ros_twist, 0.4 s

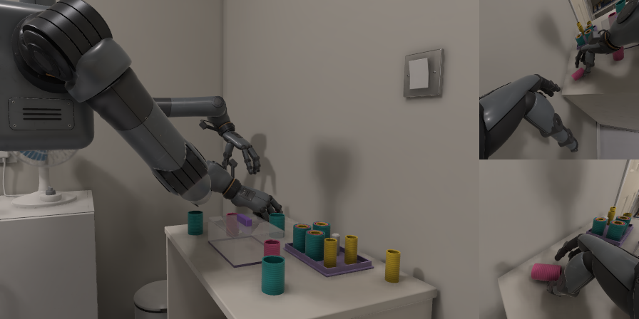R 648 68 31, 61 23 -76, 39 -92 3, 30, tips 17 14 124, 26 76 125, 6 43 75, -13 40 67. L 659 283 150, -1 1 -100, -50 87 1, 96, tips 17 13 122, 29 -106 123, 6 -107 125, -18 -107 121. Camera 26 -845 319, 49 87 -10, 87 -49 1

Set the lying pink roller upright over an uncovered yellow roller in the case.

right_twist: {linear: {x: 0.001, y: 0.000, z: -0.020}, angular: {x: 0.00, y: 0.00, z: 0.00}}
right_gripper: {position: 0.020}
right_thumb: {thumb_x: 0.000, thumb_y: 0.011, thumb_z: 0.000}
right_index: {index_x: -0.002, index_y: -0.019, index_z: 0.000}
right_middle: {middle_x: 0.000, middle_y: 0.000, middle_z: 0.000}
right_ring: {ring_x: 0.000, ring_y: 0.000, ring_z: 0.000}
left_twist: {linear: {x: 0.000, y: 0.000, z: 0.000}, angular: {x: 0.00, y: 0.00, z: 0.00}}
left_gripper: {position: 0.096}
left_thumb: {thumb_x: 0.000, thumb_y: 0.000, thumb_z: 0.000}
left_index: {index_x: 0.000, index_y: 0.000, index_z: 0.000}
left_middle: {middle_x: 0.000, middle_y: 0.000, middle_z: 0.000}
left_ring: {ring_x: 0.000, ring_y: 0.000, ring_z: 0.000}
